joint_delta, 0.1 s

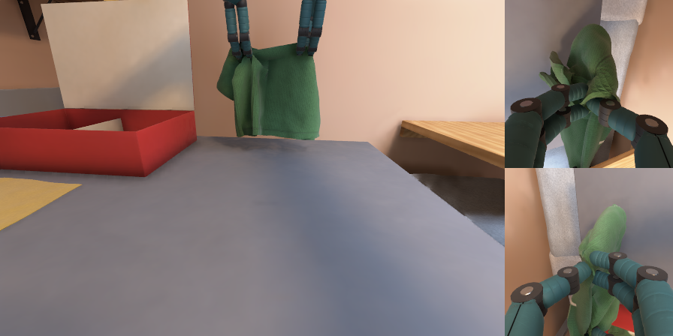R joints 133 31 -97 46 -76 72 44, 719 -25 1030, 41 5 -91, -91 2 -40, 0, tips 0 -6 143, 12 9 145, -12 8 145. L joints 131 43 -95 57 -80 71 42, 724 105 1026, 41 -4 -91, 91 2 41, 0, tips 0 6 142, 12 -8 145, -12 -7 144. Torso joints 404. Base. Head 8 22. Camera 191 13 969, 92 13 -37, 14 -99 0

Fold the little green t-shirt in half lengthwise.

R507520471553508470530500t500516492i500486493m500486493 L512515463543511469527500t500485492i500513494m500513494 T497 B500500500
